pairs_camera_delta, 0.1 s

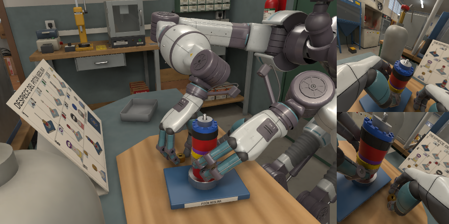R 33 119 696, 5 91 42, -87 24 -43, 20, tips 21 37 153, 34 78 154, 9 76 154. L 93 105 563, -63 50 59, 45 -39 80, 54, tips 22 -21 153, 34 -96 155, 9 -95 155. Camera 427, -4 -91 -41

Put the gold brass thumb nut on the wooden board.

R: position x=-1 y=-13 z=-6 rotation rx=+0.1 ry=+0.0 rz=+0.1 grip=+19 thumb thumb_x=+0 thumb_y=-11 thumb_z=+0 index index_x=+0 index_y=+12 index_z=+0 middle middle_x=+0 middle_y=+13 middle_z=+0 | L: position x=+17 y=+6 z=-21 grip=+15 thumb thumb_x=+0 thumb_y=+10 thumb_z=+0 index index_x=+0 index_y=-8 index_z=+0 middle middle_x=+0 middle_y=-9 middle_z=+0
